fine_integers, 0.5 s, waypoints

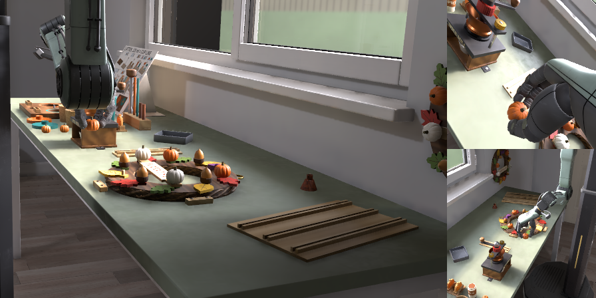R 175 346 111, 0 1 -100, 89 46 0, 31, tips 20 28 149, 31 78 150, 8 78 150, -13 49 73. Base. Camera -136 -1243 380, 39 90 -20, 92 -39 5
17470,34646,11107,-16232,-26813,-92,3110,1982,2784,14893,3084,7777,14980,805,7832,15012,-1335,4856,7264,0,0,0

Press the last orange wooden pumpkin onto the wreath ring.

19212,20864,11107,-20203,-24011,64,1583,2079,4720,14444,2982,6892,14773,773,6811,14630,-1339,5058,6815,-9,0,-1
